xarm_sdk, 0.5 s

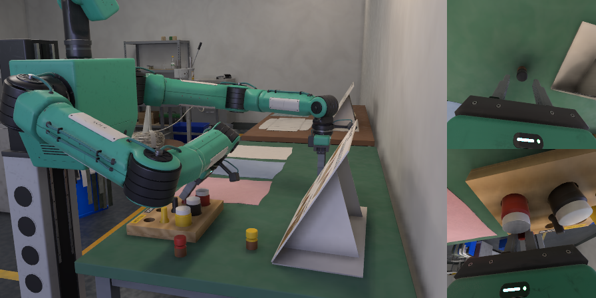R 360 22 854, -57 0 -82, -1 -100 0, 15. L 731 296 877, 0 0 -100, -1 -100 0, 51. Base. Camera 803 -1066 1250, -28 94 -22, 96 28 -2
right.set_servo_cartesian([360.1, 22.1, 853.7, 179.7, 34.6, -0.6])
right.set_gripper_position(114)
left.set_servo_cartesian([731.5, 296.4, 877.4, 180.0, 0.1, -0.5])
left.set_gripper_position(391)
base.move(0.0, 0.0, 0.0)

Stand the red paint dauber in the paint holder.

right.set_servo_cartesian([359.3, 22.2, 852.8, 179.7, 34.7, -0.1])
right.set_gripper_position(276)
left.set_servo_cartesian([731.5, 296.6, 877.4, 180.0, 0.1, -0.5])
left.set_gripper_position(469)
base.move(0.0, -0.1, 0.0)
